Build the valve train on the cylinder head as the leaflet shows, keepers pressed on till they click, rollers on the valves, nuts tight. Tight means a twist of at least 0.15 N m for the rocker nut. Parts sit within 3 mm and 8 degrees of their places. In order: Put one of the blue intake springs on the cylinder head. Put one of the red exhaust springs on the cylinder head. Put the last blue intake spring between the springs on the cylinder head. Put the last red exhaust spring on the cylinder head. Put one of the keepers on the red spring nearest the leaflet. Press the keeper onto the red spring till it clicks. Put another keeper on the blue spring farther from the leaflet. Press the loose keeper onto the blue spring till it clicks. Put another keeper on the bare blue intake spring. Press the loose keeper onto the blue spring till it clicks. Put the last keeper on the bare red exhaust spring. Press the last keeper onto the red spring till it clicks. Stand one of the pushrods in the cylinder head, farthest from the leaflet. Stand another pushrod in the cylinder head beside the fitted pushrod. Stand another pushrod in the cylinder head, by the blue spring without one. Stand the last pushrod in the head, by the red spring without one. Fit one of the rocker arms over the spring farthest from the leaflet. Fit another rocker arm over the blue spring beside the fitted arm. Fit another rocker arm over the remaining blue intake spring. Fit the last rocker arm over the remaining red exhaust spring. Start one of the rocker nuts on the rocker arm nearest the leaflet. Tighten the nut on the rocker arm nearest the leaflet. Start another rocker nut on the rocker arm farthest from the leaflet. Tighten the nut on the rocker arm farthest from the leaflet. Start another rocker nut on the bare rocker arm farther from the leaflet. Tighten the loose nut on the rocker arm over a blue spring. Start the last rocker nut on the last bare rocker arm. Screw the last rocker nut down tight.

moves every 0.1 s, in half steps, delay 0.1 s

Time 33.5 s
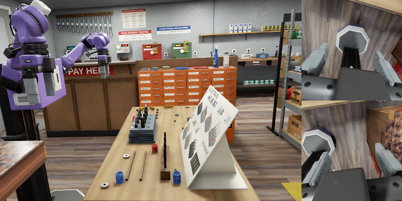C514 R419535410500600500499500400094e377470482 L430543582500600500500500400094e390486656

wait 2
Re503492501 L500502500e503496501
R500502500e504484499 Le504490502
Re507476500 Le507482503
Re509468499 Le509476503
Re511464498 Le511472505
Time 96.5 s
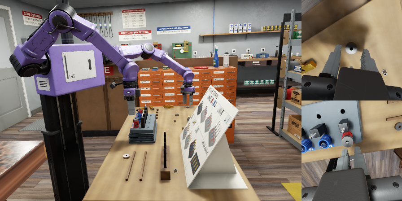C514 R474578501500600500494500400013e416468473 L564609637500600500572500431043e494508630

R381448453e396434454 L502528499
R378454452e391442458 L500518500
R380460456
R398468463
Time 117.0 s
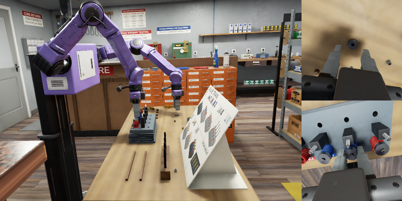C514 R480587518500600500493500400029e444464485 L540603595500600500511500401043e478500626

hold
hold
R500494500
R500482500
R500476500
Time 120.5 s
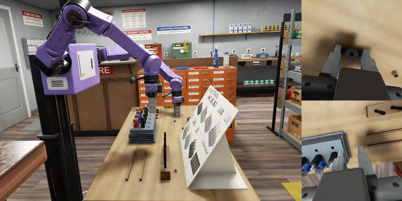C514 R503573479500600500494500400026e439469458 L540614594500600500511500401029e480508624

R564544388 L500500500500500500471
R551546415
R535544442 L500500500
R519530470
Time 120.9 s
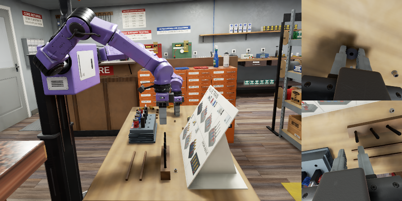C514 R513580463499600500493500400026e443479453 L540614594500600500511500401024e480508624

hold
hold
hold
hold
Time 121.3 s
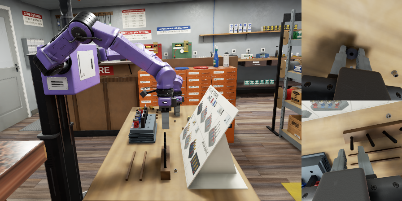C514 R514582461500600500494500400026e444481453 L540614594500600500511500401024e480508624

hold
L496484498
L489466491500502500500
L469438475500504500500
L445420458e486414507
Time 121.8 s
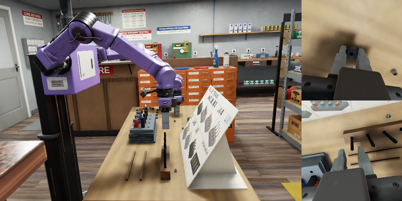C514 R514582461500600500494500400026e444481453 L539611594500600500511500401024e479503625

Re498504494 L426410441500506500500e478400503
L413408433501508502500
L408412429501508502500
L406416426499508503500
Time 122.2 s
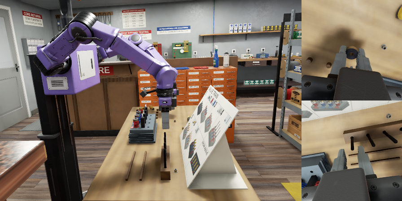C514 R514582461500600500494500400026e444481452 L527596584501600500507500400024e475487625

L405420424499508503500
L402424424499508503500
L401426422501508502500e466432475
L398430422501508502500e465436470
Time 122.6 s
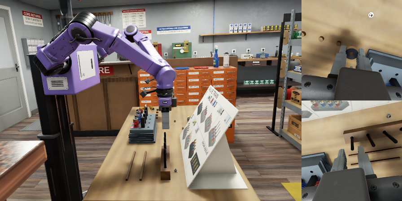C514 R514582461500600500494500400026e444481452 L512583572501600500503500400024e470475624

L396436418501510502500e466442465
L395446417499510503500e470452463
L394466415498510501500
L399488419498508501500
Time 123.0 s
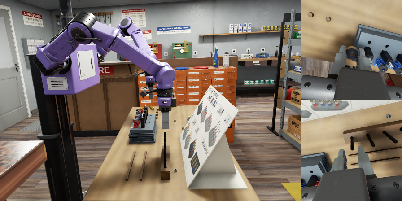C514 R514582461500600500494500400026e444481452 L495573558500600500497500400024e464466617

L422514439500506500500
L452532462
R500500500 L479530483
L494518495498502501500
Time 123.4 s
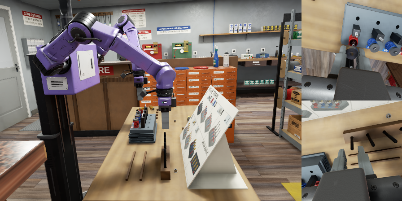C514 R513582461500600500494500400026e444481452 L482575549501600501494501400024e464466610

hold
hold
hold
hold
